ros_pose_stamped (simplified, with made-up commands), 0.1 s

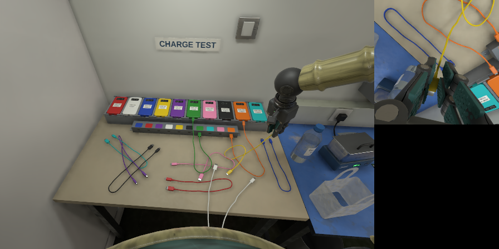R 549 -457 975, 5 -19 -98, 96 29 0, 14. Base. Camera 130 -17 1495, 70 -14 -70, -19 -98 0
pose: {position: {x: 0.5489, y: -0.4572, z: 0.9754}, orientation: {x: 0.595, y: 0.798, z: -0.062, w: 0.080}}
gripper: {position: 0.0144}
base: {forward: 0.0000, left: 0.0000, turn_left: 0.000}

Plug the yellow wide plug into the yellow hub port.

pose: {position: {x: 0.5514, y: -0.4512, z: 1.0269}, orientation: {x: 0.580, y: 0.808, z: -0.062, w: 0.077}}
gripper: {position: 0.0000}
base: {forward: 0.0002, left: 0.0000, turn_left: 0.000}
